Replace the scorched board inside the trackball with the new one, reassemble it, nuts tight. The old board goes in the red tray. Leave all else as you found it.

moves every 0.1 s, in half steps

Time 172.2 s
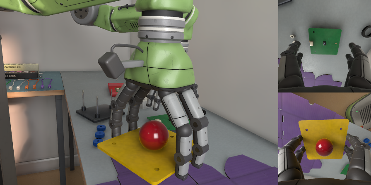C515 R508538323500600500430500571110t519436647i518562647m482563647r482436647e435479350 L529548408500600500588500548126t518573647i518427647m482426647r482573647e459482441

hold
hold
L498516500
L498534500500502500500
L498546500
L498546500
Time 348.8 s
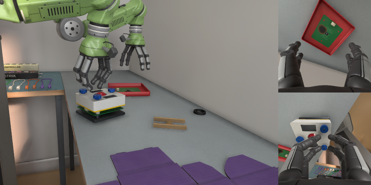C515 R467537414483598513436499423017t518484647i518517647m482517647r482483647e405483375 L497535508500600500430500572126t518573647i518427647m482427647r482573647e432497474

R509500477500428500500
R502502486500460498500
R499500494500486498500
R498500498
hold
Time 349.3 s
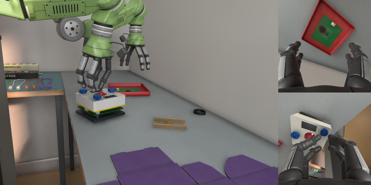C515 R468538412481598508458500409017t518484647i518517647m482517647r482483647e408480376 L497535508500600500430500572126t518573647i518427647m482427647r482573647e432497474

hold
R498510500
R498518500t500503500i500497500m500497500r500503500
R496518499t500505500i500495500m500495500r500505500
R496514499t500505500i500495500m500495500r500505500
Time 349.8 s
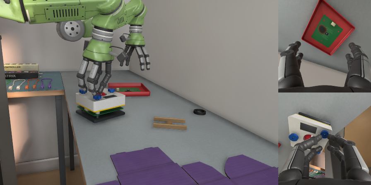C515 R468541412481598508458500409010t518487647i518514647m482514647r482486647e408481376 L497535508500600500430500572126t518573647i518427647m482427647r482573647e432497474

R496514497t500505500i500495500m500495500r500505500
R496514497t500505500i500499500m500495500r500505500
R496520497t500503500m500495500r500505500
R494524497t500500499m500494500r500505500
R493530493t500508497i500488496m500490496r500510496
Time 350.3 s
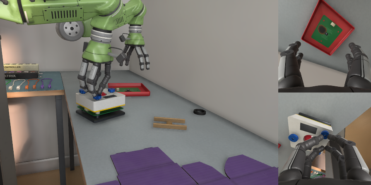C515 R468542412483598508457500410009t518490646i518515646m482507647r482493647e408482376 L497535508500600500430500572126t518573647i518427647m482427647r482573647e432497474

R491534493501500504500t500522488i500468483m500471481r500529481
R491534493501508504500t500534477i500452466m500458463r500543463
R493534495501520506500t501538473i500448459m500455458r500545458
R494534497501536506500m500456459
R494534499501546506500r500544460
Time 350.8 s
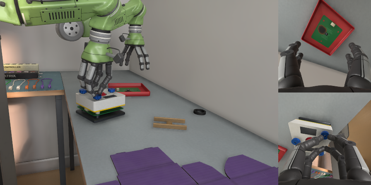C515 R468542413486598511441501419009t517490646i518515646m482504645r482495645e407483375 L496535508500600500430500572126t518573647i518427647m482427647r482573647e432497474

R494534497501532506500
hold
R491532493503502506500
R491532493503502506500
hold
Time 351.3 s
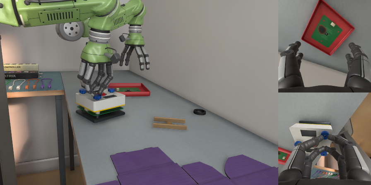C515 R468542413487598513433501426009t517490646i518515646m482504645r482495645e406484375 L496535508500600500430500572126t518573647i518427647m482427647r482573647e432497474

hold
R494532497503536506500
R498532500503572506500
R500534500503588506500
R502534500503590506500
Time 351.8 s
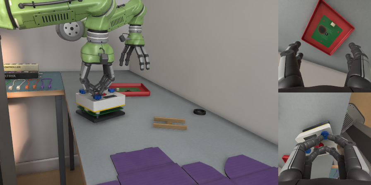C515 R470542414495598518406502466009t517490646i518515645m482504645r482495645e403487374 L496535508500600500430500572126t518573647i518427647m482427647r482573647e432497474

R502534498503590506500
R501532496504586503500
R498532496504556503500
hold
hold
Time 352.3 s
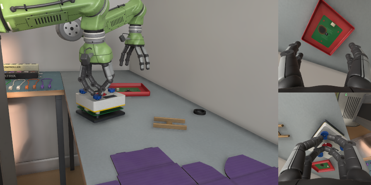C515 R472542414504598520401501513008t516490646i518515645m482504645r482495645e399490372 L497535508500600500430500572126t518573647i518427647m482427647r482573647e432497474

hold
R496532497502526502500
R498532496502550502500
R499532496502562502500
R499532494502558504500
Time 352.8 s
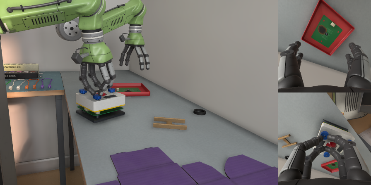C515 R473542413510598517411502545008t515490646i518514645m482504645r482495645e397491371 L496535508500600500430500572126t518573647i518427647m482427647r482573647e432497474

R498532496502538504500
R496532497502516502500
hold
hold
R494524497t503535476i500452466m500460465r500541465
R494514497t502519489i500469485m500478485r500523485
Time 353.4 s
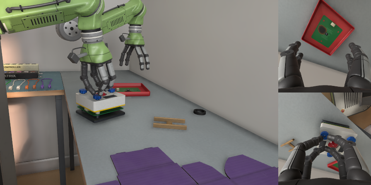C515 R473542413512598517416501554008t515490646i518514645m482504645r482495645e397491371 L496535508500600500430500572126t518573647i518427647m482427647r482573647e432497474

R494506497t502500498i500494498m500504499r500497499
R494496497t502492501i500505502m500514502r500486502
R497476492t502491501r500487502
R502458486500502500500t502494501i500505502m500508502r500492502
R511450458493502505500t501494500i500506500m500508501r500492501
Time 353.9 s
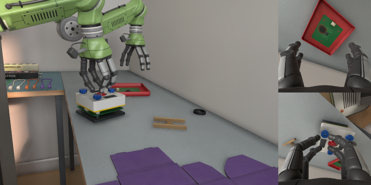C515 R473537412511598517416500555020t518481647i518518647m482517646r482483646e397490371 L497535508500600500430500572126t518573647i518427647m482427647r482573647e432497474

R521450431485500510500t501491500i500510500m500511500r500489500
R529452416481500512500t500486500i500515500m500515500r500484500
R531456413481500512500t500485500i500516500m500516500r500483500
R525464426485500510500
R515474446489500507500m500507500
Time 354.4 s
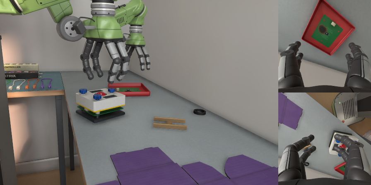C515 R480526392501600504416499555056t518464647i518535647m482535647r482464647e406482372 L497535508500600500430500572126t518573647i518427647m482427647r482573647e432497474

R506486471492500503500
hold
hold
hold
hold
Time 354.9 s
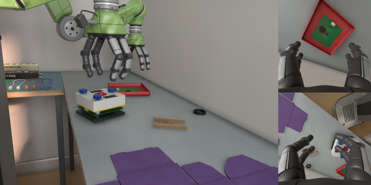C515 R481524388500600500416500555059t518462647i518537647m482538647r482462647e408480372 L497535508500600500430500572126t518573647i518427647m482427647r482573647e432497474

hold
R498500498
R498502498
hold
hold
hold
